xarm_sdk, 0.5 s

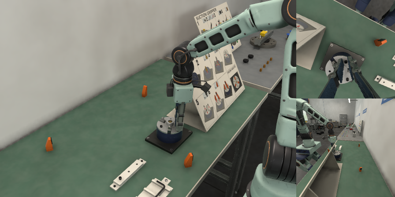R 411 -107 934, 1 0 -100, -65 76 0, 15. Base. Camera -5 614 1573, 51 -67 -54, -79 -61 0
arm.set_servo_cartesian([410.5, -107.3, 933.6, -179.8, 0.4, -139.2])
arm.set_gripper_position(95)
base.move(0.0, 0.0, 0.0)

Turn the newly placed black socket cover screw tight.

arm.set_servo_cartesian([410.3, -106.5, 948.1, -179.9, 0.4, -128.8])
arm.set_gripper_position(103)
base.move(0.1, -0.1, 0.0)
